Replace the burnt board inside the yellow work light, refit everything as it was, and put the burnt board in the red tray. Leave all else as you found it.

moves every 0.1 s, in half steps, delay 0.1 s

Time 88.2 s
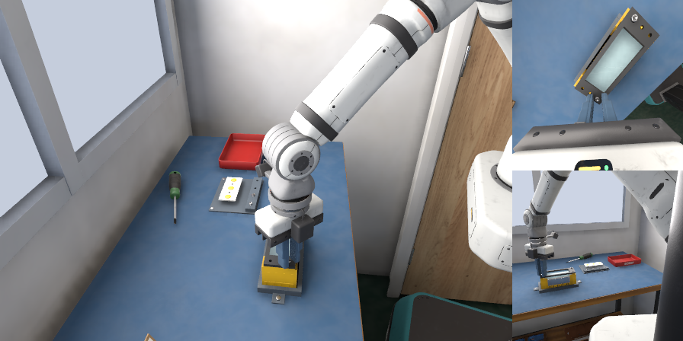C532 R511623368500600500594500534015e580508392

R500500500502578500500
R500500500500532500500
hold
hold
hold
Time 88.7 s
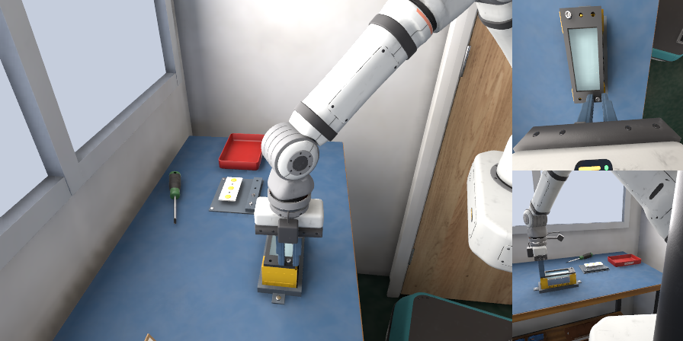C532 R511623368500600500599500488015e580508392

R500500498500450500485
R500500500500400500500
R500500500500374500500
R500498500498372500500
R500498500498370500500
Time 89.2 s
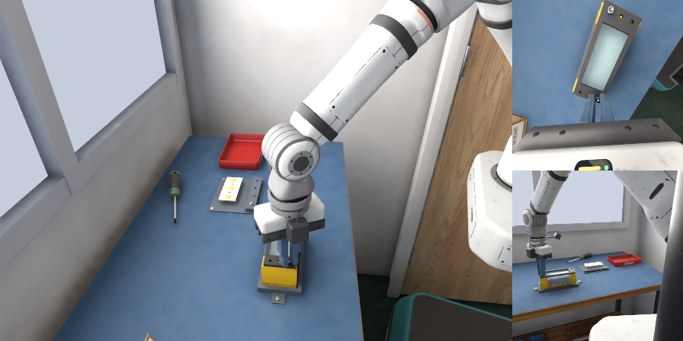C532 R511623368500600500586500551008e580508392

R500498500500370500500
R500498500500372500500
R500498500500372500500
R500498500500370498500
R500498500500370498500
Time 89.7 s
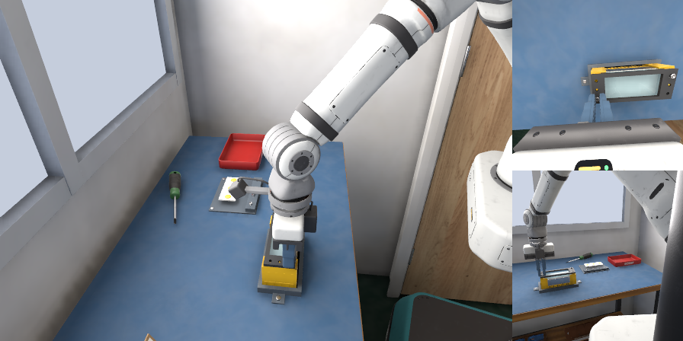C532 R511623368500600500491500600008e580508392

R500498500500370500500
R500498500498372500500
R500498500498372500500
R500498500500372500500
R500498500500370500500
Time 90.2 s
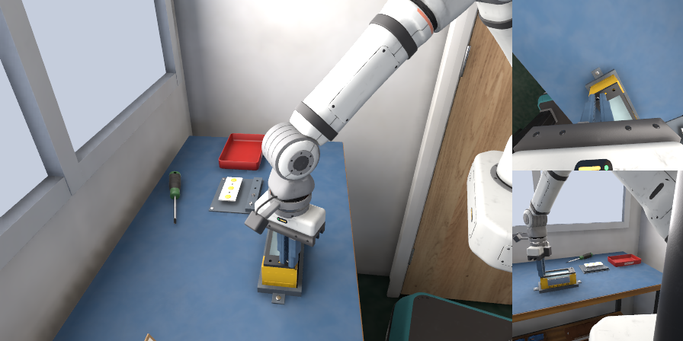C532 R511623368500600500406500535008e580508392

R500498500500370500500
R500498500500370498500
R500498500500372498500
R500498500498372500500
R500500500498370500500
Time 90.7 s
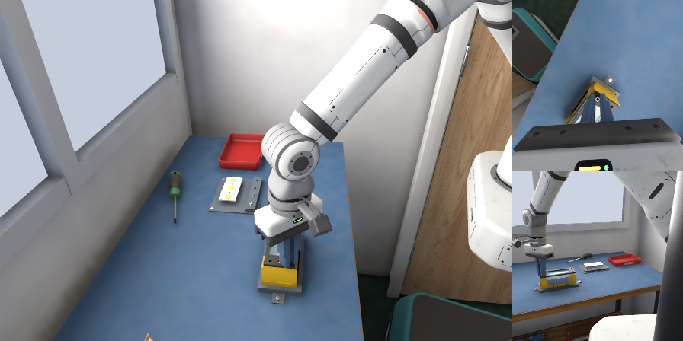C532 R511623368500600500428501431008e580508392

R500498500498370500500
R500498500500388500510
R500500500500472500507
R500500500500562500500
R500500500500616500500
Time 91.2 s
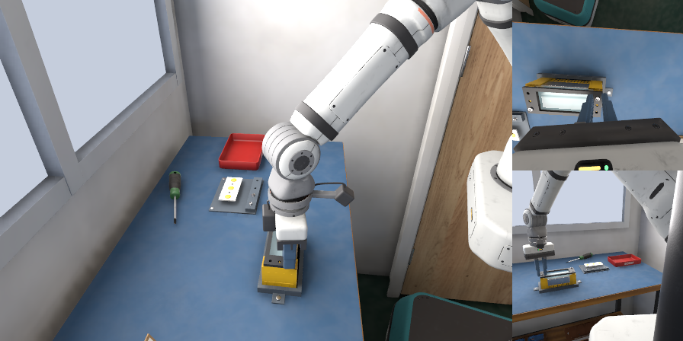C532 R511623368500600500489500401018e580508392

R500500500500628500500
R502500500502630500500
R502500500502630500500
R500500500502628500500
R500498500500628502500
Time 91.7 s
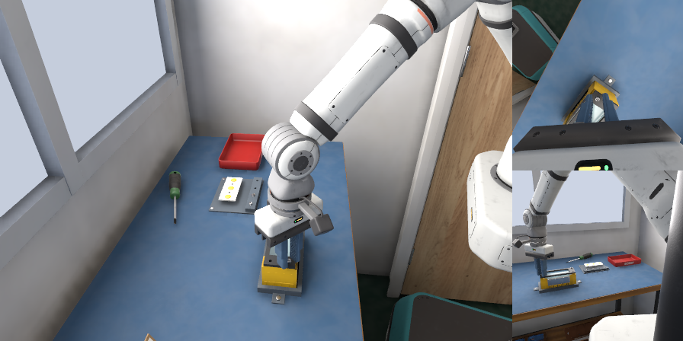C532 R511623368500600500406500466015e580508392

R500500500500630502500
R502500500500630500500
R500500500500628500500
R500498500502628500500
R500498500502630500500
